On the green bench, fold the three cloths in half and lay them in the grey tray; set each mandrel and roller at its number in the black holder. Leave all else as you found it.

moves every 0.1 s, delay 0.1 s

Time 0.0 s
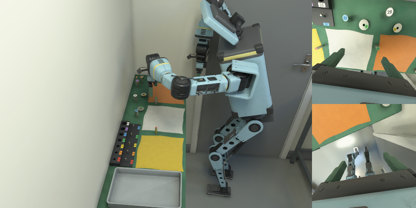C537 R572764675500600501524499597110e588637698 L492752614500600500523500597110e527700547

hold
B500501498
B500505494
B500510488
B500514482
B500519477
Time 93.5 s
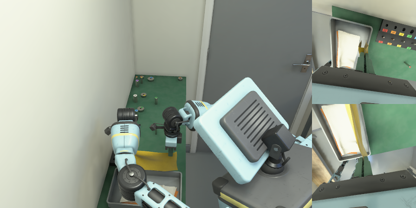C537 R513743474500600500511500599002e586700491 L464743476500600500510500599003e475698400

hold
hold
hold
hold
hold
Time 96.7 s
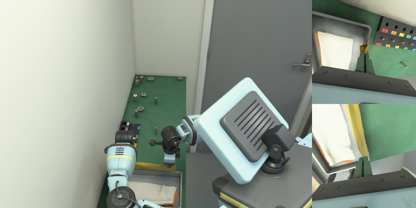C537 R512764474501599514510486599002e584708489 L463764475502597523510477597003e467712386

R499507484 L498507485
R498507484 L498507485501500499500
R499508485 L498508485501500499500
R499508486501500500500 L498508485
R499508486 L499508486501500500500
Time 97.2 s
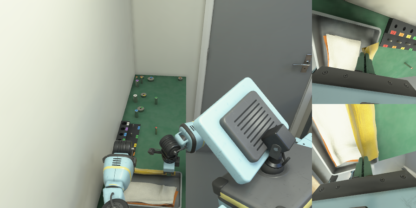C537 R511768465502599515510485598002e581710486 L462768467503597525510475596003e463714376

R499508486501500500500 L499508486502500500500
R499508487 L499508487
R499508487501500500500 L498508488502500500500
R499508488501500500500 L498509488
R499508488501500500500 L498508487501500500500
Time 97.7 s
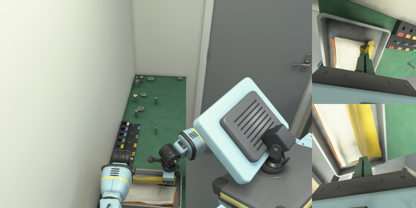C537 R510772458502599517510483598002e578713482 L461772459503596528510472595003e461717367

R499508488501500500500 L499508488502500500500
R499508488 L499508489
R499508488501500499500 L499508489501500499500
R499508490 L499507489502500499500
R499507490501500500500 L499507490
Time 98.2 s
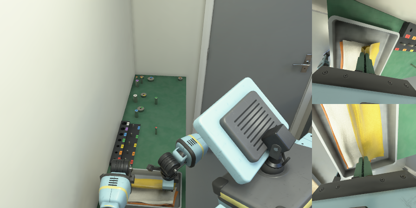C537 R510777451502598519510481598002e575715478 L461777453503595531510469595003e460719359

R500507490 L499507490501500500500
R500507490 L499507491
R499507491501500500500 L499507491501500500500
R499506492 L499506492
R499505493 L498506492501500500500
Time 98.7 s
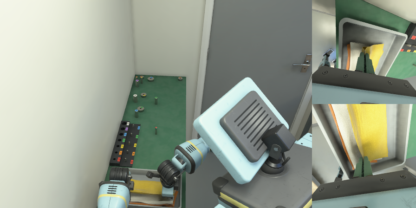C537 R509781446502598520510480597002e572717475 L460781447504594533510467594003e460720353

R500504494 L499505494
hold
R500501499
L500500500
hold
hold
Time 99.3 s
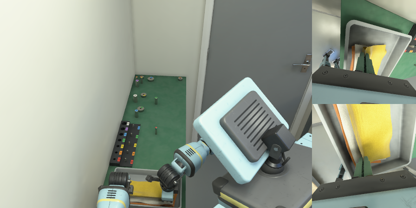C537 R509783443502598521510479597002e572718473 L460783445504594534510466594003e460721350

R500500500500500500504 L500500500500500500504
hold
R500499499500500500508 L500500499500500500508
L500499499
R500499498500500500503 L500499498500500500503
R500499497 L499498497
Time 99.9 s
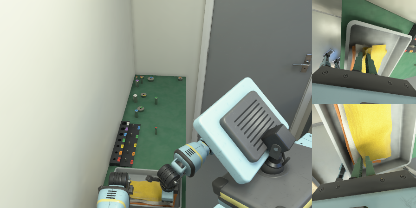C537 R509782443502598520510479597014e571718473 L460782444504594534510466594014e460721350

R500498495 L499498496
R499496494 L500497495
R499495493 L500495494
R500493493 L499492493
R501490493500500500503 L500490492500500500503
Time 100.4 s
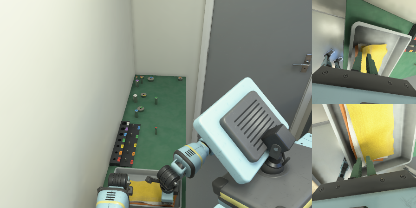C537 R508781440502598520510479597014e570717471 L459780442504594534510466594014e459720347

R502486496 L502487491
R503484499499500500513 L505484490498500500514
R505481502497500500500 L508480490494500501500
R507479504495500500511 L510479489492500501511
R508479506495500500500 L511479489492500501500
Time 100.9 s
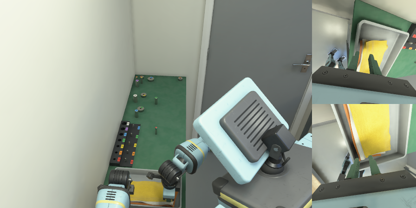C537 R510772439502598518510482598035e571713473 L462771436503596528510471595035e459716344

R507480506495500500506 L511480489492500501506e498487505
R506481505496500500500 L510482491493500500500
R505486504 L508486493495500500500
R502492502499500500500 L504493497
R501498501
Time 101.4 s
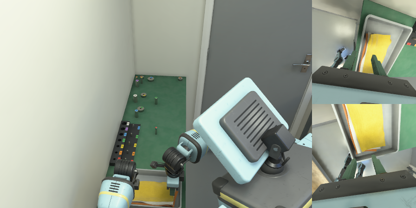C537 R514762442501599511510489599045e575709480 L467762431501598517510483598045e458710346

L500500500
hold
hold
R498505504500500500495 L498505507499500500495
R496510509499500500487 L496510514498500500487
R495514514498500500500 L495514519497500500500
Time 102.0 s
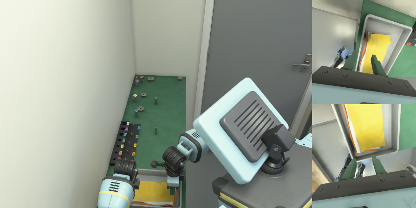C537 R513763442501599510510490599041e576710480 L467763432502599517510483598040e458711347

R495515516497500501491 L494515522496500501491
R495516516497500501500 L494516524496500501500
R494517517498500500491 L494517525496500501491
R493518517498500500500 L493518525496500501500
R494517517497500501494 L493518525496500500493
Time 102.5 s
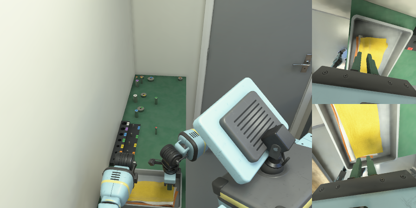C537 R511771451501600506510494599014e578715483 L464771445501600509510491599014e460714363

R494517516497500501500 L494517524496500500500
R495517516498500501494 L495516523496500501495
R495515513498500500500 L495514519497500501500
R496514510498500500500 L496513515497500501500
R497512506 L497512510
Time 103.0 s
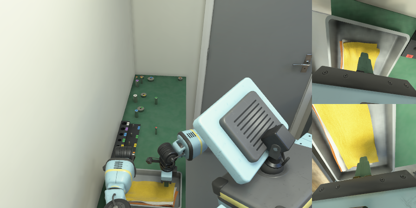C537 R508781460500600501510499599000e580720484 L460780457501600501510499599000e465718380

R499510504 L498511506
R500508501 L499509502
R500507500 L500507500
R500507500 L500506500
R500506500 L500505500
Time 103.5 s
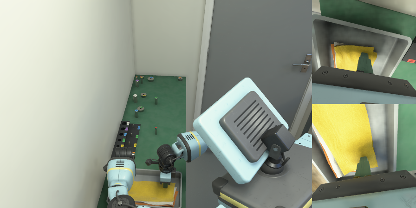C537 R507786461500600500510500599000e580723483 L460786460500600500511500599000e467720385

L500503500
hold
hold
R500502500 L500502500
R500504500 L500503500
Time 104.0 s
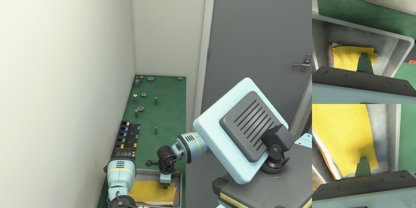C537 R507788461500600500510500599000e580723483 L460787460500600500510500599000e467721385

hold
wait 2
L501501501
R501501500 L502501502
R502501500 L503500503
R503501501 L504500503
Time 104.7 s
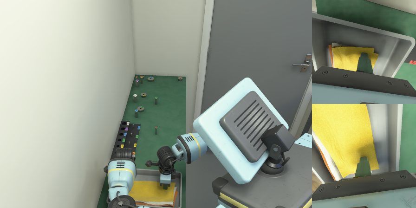C537 R507789461500600500510500600000e580724483 L460788461500600500510500599000e468721386

R504500501 L504500503
R504501500 L504501503
R504501500 L504501504
R503501501 L504500504
R503501501 L503500503
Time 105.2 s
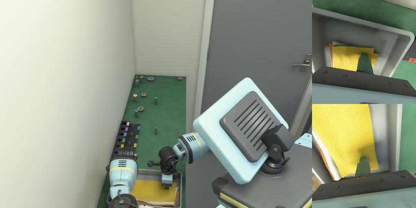C537 R509789461500600500510500599000e582724484 L462788462500600500510500599000e468722387

L502500502
hold
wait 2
R499501500 L499501499
R498501500 L498501499
R496500500 L496501498
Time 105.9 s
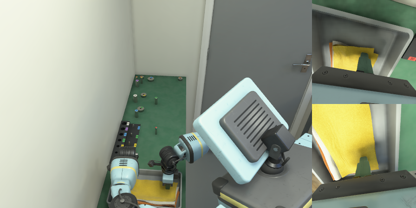C537 R510789462500600500510500599000e582724485 L463788463500600500510500599000e469722387

R495500500 L494500497
R494501500 L493500496
R494501500 L494500497
R495501500 L495501498
R496501500 L497501498
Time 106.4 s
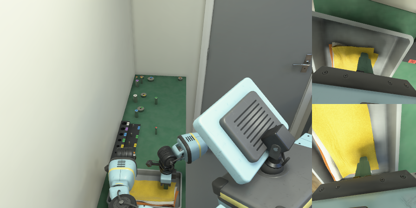C537 R508789462500600500510500599000e580724483 L460788462500600500510500599000e468721386

hold
hold
hold
R500495500 L499495500
R500489500 L499489500
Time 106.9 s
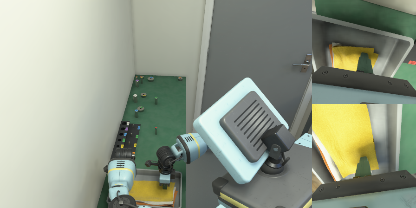C537 R507788462500600500510500599000e580723482 L459787461500600500510500599000e468721386

R500484501 L500484500
R501481501 L501482498
R503479500 L502480495
R504477500500500500510 L503479491
R507476500500500500508 L504476486
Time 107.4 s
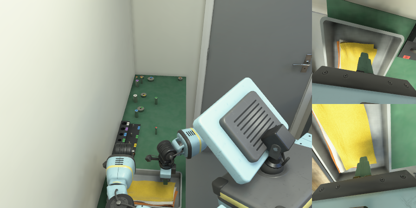C537 R508777462500600500510500599000e581718485 L460777459500600500510500599000e465716382

R510477500500500500511 L506476481
R514478500500502501500 L509477477500501500500
R516482501501503502503e514496513 L510480474500503500500
R519488503502507504500 L512485471500506499500
R522493503503511506504 L514489468499509499500
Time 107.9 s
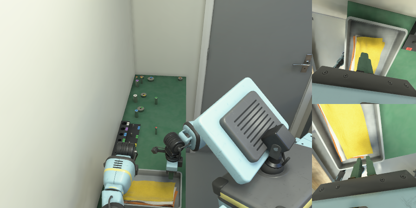C537 R515766462496600502516499599014e588714492 L465765446500600501515499599000e461711369

R524497503504513507500 L515493467499510500500
R526498503504514507503 L516493466500510500500e495494469
R527499504504513507500 L516494465500511500500e497494469
R527499504504513507503 L516495466499511499500e498496470
R526499504504513507500 L516495466499510499500
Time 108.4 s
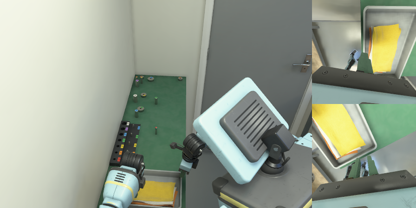C537 R530765464483598513541495591024e601714501 L474761427500600501535500594000e458709352

R527500504504513507504 L516496465499510500500
R526498504504513508500 L516493466500511500500
R527499504504514507503 L517494466500511499500
R527499504504514507500 L516495466499510499500
R526500504504513507504 L515495466499510500500
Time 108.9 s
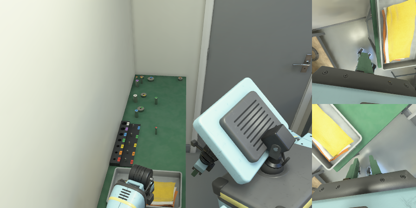C537 R543764466474593525561496579031e611715505 L482759410500600501551500586000e459708338

R525500504504513507500 L515495468499511500500
R524499504504513507500 L514495470500510500500
R521499504504510505500 L512496473500508500500
R517499503503507504500 L510497478499506499500
R510500501501504502500 L506498488499503499500
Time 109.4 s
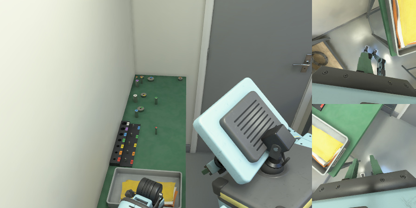C537 R556764467469587538577500564035e619717508 L489756393499600501566500575000e463706322

hold
hold
hold
hold
B501498501
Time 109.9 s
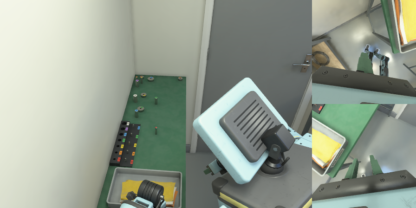C537 R558764468469587539579500562035e620718508 L490756391500600500567500574000e464706319

B503496504
B505494506
B507491509
B509488511
B510485514
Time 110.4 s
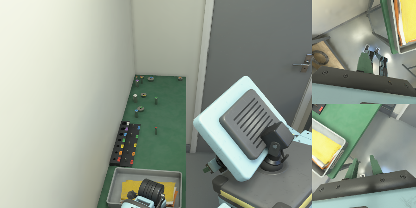C537 R556764470468587538577500563035e618718511 L491756393500600500565500576000e466706320

B512483516
B514481518
R500500501 B516478520
B517476522
B519475524
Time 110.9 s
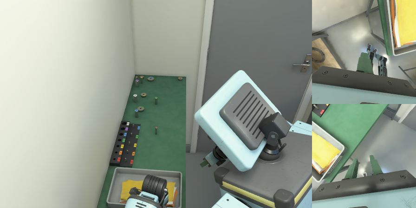C537 R554764480466587536573500569035e613718524 L494756398500600500560500580000e473706324

B520473526
B522471528
B523469530
B524467531
B525466532
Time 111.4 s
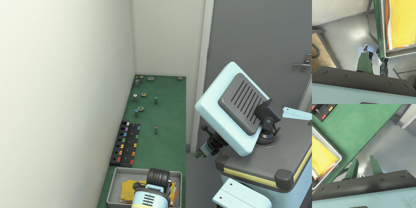C537 R547764496462587532564500577035e600718548 L498756407500600500550500587000e487706331

B527465533
B527464534
B528463535
B528463536
B528463537
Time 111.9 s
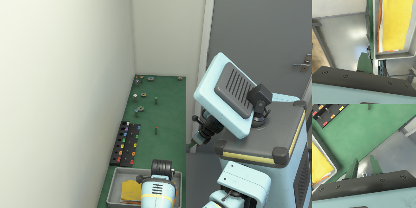C537 R539764511458587527554500584035e587718567 L500756417500600500539500592000e497706339

B529462537
B529462536
B529462536
B529462536
B528462536
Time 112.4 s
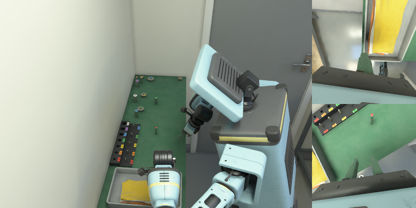C537 R526764529454587520541500591035e562718593 L502756430500600500524500597000e512706354

B528463536
B527464535
B526465533
B525466532
B525468531
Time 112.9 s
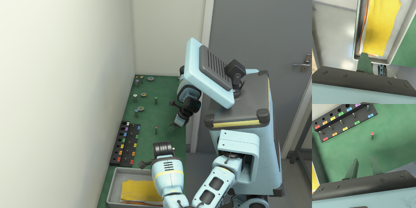C537 R513764541452587515530500596035e544718608 L502756440500600500513500599000e520706364

B523469530
B522470528
B521472526
B519474524
B517477523
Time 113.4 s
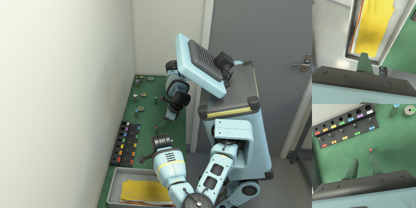C537 R501764551451587509519500598035e524718621 L500756449500600500502500600000e527706376

B516479521
B514481518
B512483516
B510485514
B509488511
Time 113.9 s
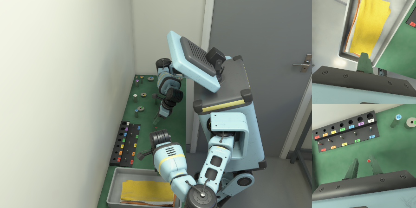C537 R492764556451587506512500599035e509718628 L499756455500600500494500600000e531706384

B507491509
B505493506
B503496504
hold
hold
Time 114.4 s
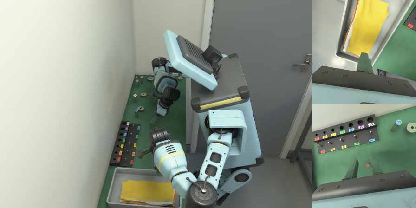C537 R489764558450587504509500600035e503718631 L498756457500600500492500600000e532706388

R501501499
R503507501
R506515502500499500496
R507519501
R507520501500499500500
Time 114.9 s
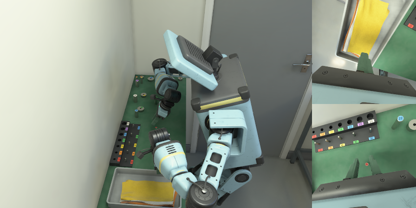C537 R491768558450587504508500600031e503720631 L498756457500600500492500600000e532706388

R507521501
R505519501
R502517500
R501514500500499501497
R501512500
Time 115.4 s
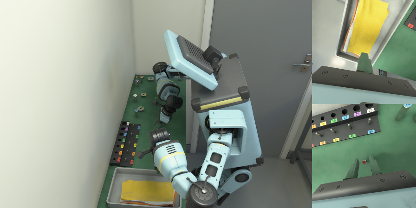C537 R494779558450587503507500600028e505727631 L498756457500600500492500600000e532706388

R500509500500500500500
R500505500
R500502500
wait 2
R500500500500500500488
hold
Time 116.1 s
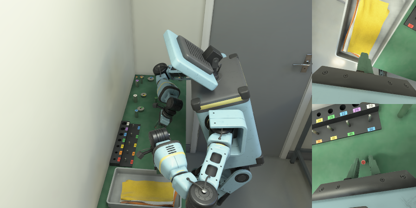C537 R494782559450587503507500600028e506728632 L498756457500600500492500600000e532706388

hold
hold
R500500500500500500484
hold
hold
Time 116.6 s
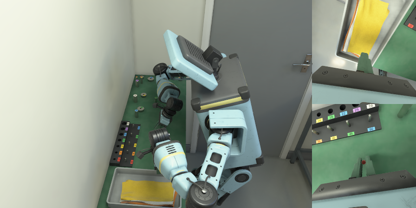C537 R494782559450586504507500600010e506728632 L498756457500600500492500600000e532706388

hold
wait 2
R500494500
R500488500
R498484498
R495483495
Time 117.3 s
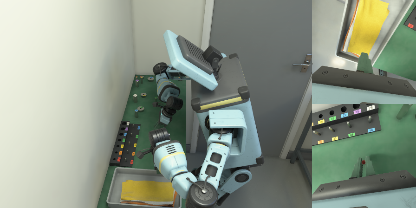C537 R494778558450587503507500600010e505726631 L498756457500600500492500600000e532706388

R491482491
R486481486
R481483480
R477486476
R473490472
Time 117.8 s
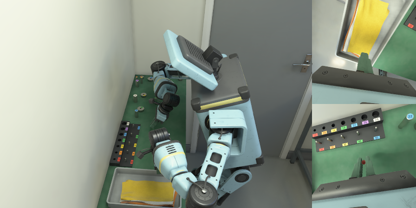C537 R487770552450587504507500600010e501721626 L498756457500600500492500600000e532706388

R470494470
R469497468
R468499467
R467500467
R467499467
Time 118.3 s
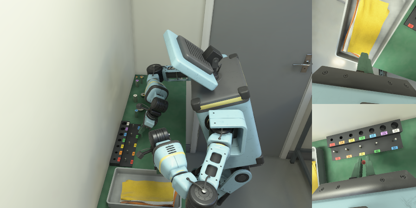C537 R471767536450587504507499600010e495719610 L498756457500600500492500600000e532706388

R467499467
R467500467
R468501468
R470501470
R473502474
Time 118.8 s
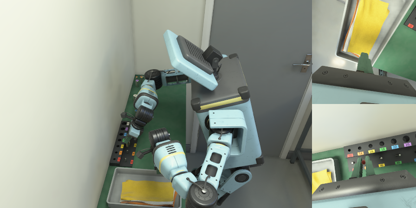C537 R450767516450587504507499600010e492717587 L498756457500600500492500600000e532706388

R477504478
R481506482
R485507486
R489508491
R492509494
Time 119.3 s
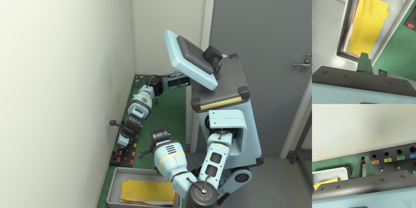C537 R440770506450587504507499600010e494717575 L498756457500600500492500600000e532706388

R495508496499500500500
R498507498
hold
R500502500
hold
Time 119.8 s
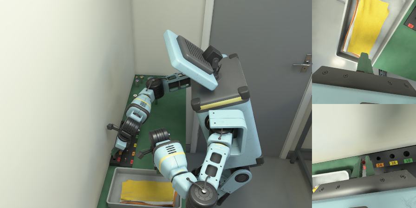C537 R438773505450587504507500600010e495719573 L498756457500600500492500600000e532706388

R500500500
R500500500
R500501500
R499503500
R499505500
R499505500
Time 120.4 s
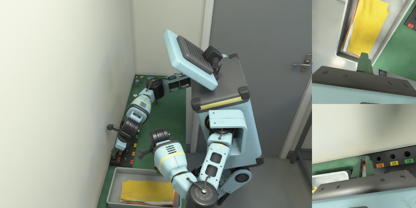C537 R437774505450587504507500600010e495719573 L498756457500600500492500600000e532706388

hold
hold
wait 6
R500501501
R500502501
R500503501
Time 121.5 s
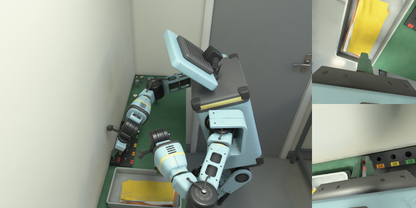C537 R437775505450587504507500600010e495720573 L498756457500600500492500600000e532706388

R500503500
R500502500
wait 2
R500501500
R500503500
R500505500
